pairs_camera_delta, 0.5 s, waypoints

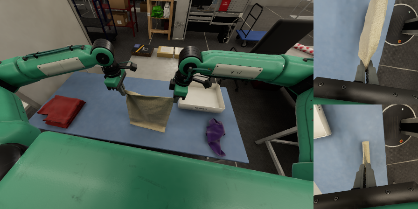R 92 -23 512, -7 57 82, -16 80 -57, 3. L -171 -62 538, 8 58 81, -16 81 -56, 4. Base. Head 10 55. Camera 810, 0 -57 -82

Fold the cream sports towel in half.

R: position x=+0 y=-1 z=+1 rotation rx=-0.1 ry=+0.0 rz=+0.1 grip=-3 | L: position x=+0 y=-2 z=+1 rotation rx=-0.1 ry=-0.1 rz=-0.1 grip=-4 | base forward=+0 left=+0 turn_left=+0.0
